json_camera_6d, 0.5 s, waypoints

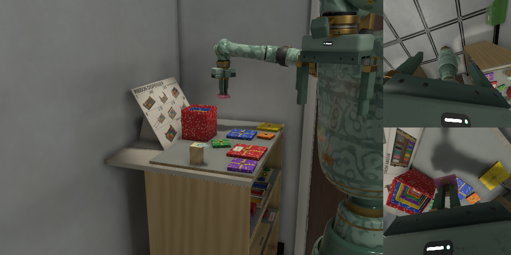R 156 -173 1644, 2 96 28, 92 -13 38, 12. L 255 -46 616, 2 96 27, -60 -21 77, 110. Base. Camera 502, -3 -96 -28
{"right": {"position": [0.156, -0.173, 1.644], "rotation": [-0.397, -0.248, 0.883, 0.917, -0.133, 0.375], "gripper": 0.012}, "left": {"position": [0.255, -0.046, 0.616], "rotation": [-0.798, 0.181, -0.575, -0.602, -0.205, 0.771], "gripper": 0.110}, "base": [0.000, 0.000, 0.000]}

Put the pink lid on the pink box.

{"right": {"position": [0.052, -0.164, 1.565], "rotation": [-0.837, -0.134, 0.531, 0.547, -0.245, 0.800], "gripper": 0.000}, "left": {"position": [0.255, -0.045, 0.616], "rotation": [-0.798, 0.181, -0.575, -0.602, -0.206, 0.771], "gripper": 0.110}, "base": [0.000, 0.000, 0.000]}
